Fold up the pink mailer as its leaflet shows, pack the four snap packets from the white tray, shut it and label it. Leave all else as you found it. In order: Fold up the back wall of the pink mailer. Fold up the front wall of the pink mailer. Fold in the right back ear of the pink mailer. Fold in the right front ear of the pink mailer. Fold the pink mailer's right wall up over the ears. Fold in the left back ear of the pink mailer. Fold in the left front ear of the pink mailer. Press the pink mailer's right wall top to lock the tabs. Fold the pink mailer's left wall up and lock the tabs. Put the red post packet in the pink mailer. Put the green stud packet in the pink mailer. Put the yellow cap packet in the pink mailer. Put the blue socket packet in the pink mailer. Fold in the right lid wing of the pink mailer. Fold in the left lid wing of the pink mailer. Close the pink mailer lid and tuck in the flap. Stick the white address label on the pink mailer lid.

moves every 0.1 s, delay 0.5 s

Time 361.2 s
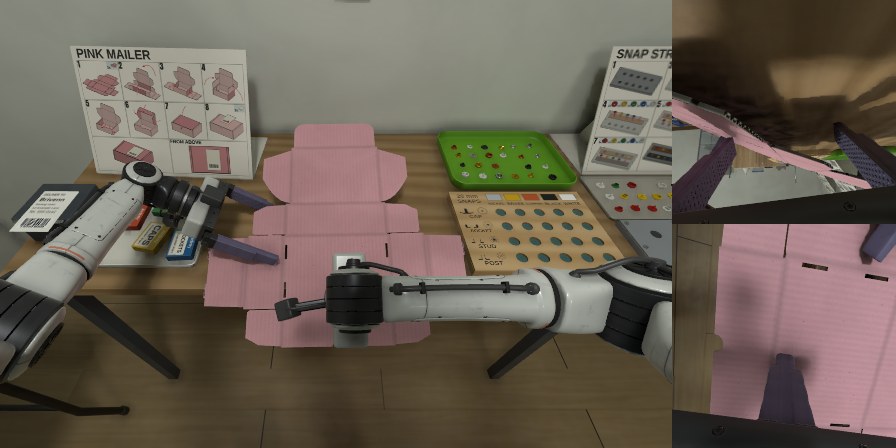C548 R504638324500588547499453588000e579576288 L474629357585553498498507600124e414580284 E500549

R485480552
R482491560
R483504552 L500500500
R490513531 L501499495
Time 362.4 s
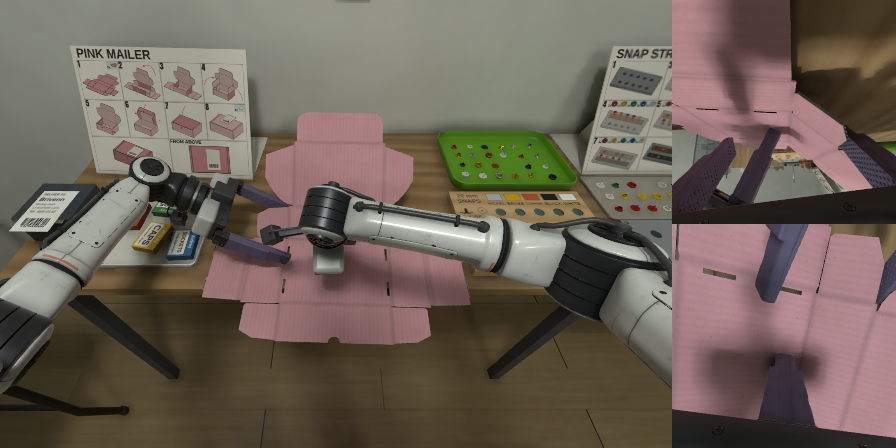C548 R497634350500589546499454589000e567570294 L477625353584554498497508600124e409582280 E500549

L503514484502502503476
L509507489503501503500
L515501494503501503500
L514506495
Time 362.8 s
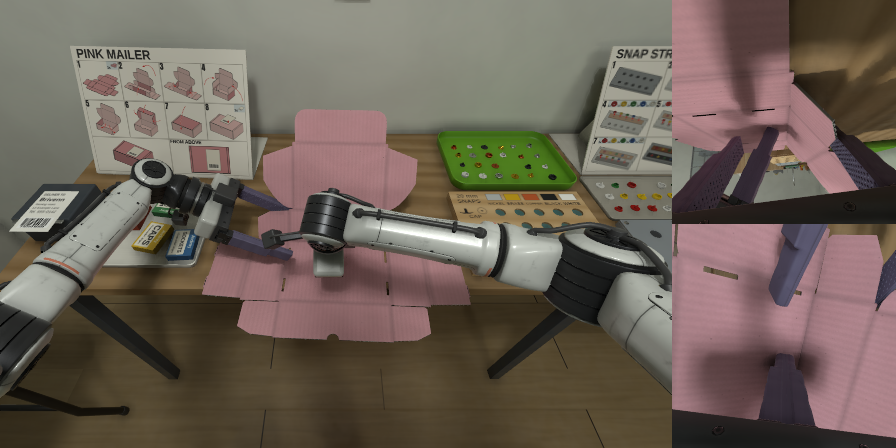C548 R496635350500588547499453588000e567570294 L477626356583555502497501600084e408582280 E500549

L509515496500502500500
L503523497
L501525496
L501520496
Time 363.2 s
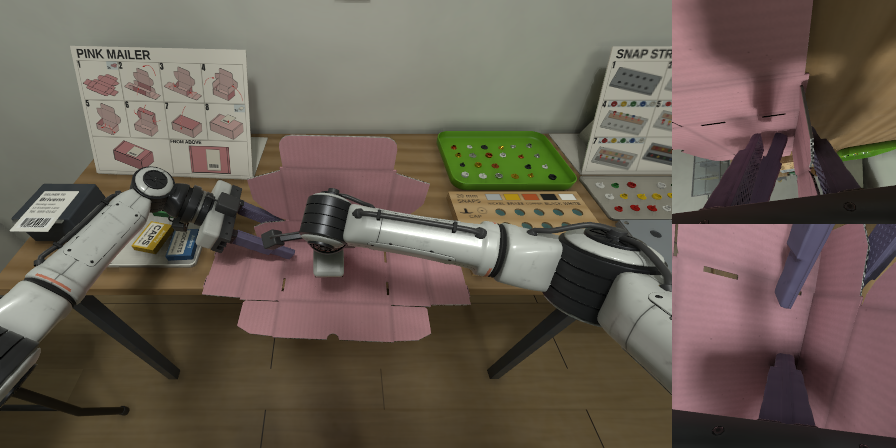C548 R497635351500588547499453588000e567570294 L479628352581559505497496600054e406585275 E500549

R500508498
R504500491
R509490481
R513484467
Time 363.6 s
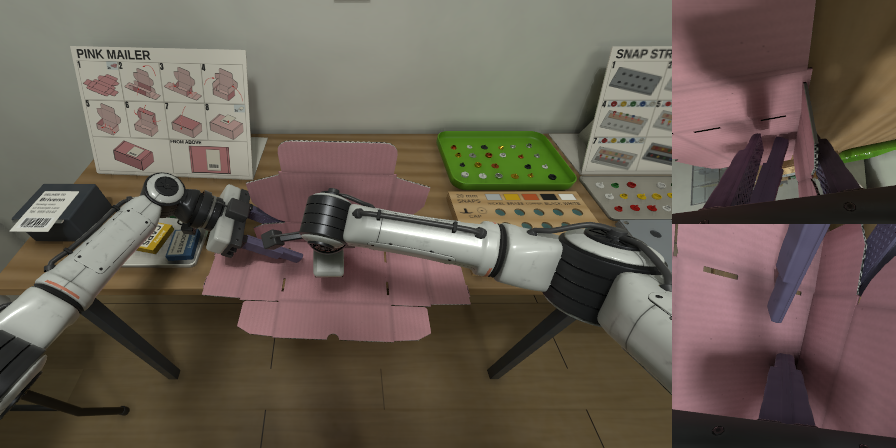C548 R496635351500588547499453588000e567570294 L482633352581559506498493600054e408586276 E500549

R514485455e522499496 L499516495500500503500
R514493447e519502494
R513499444
R513502442
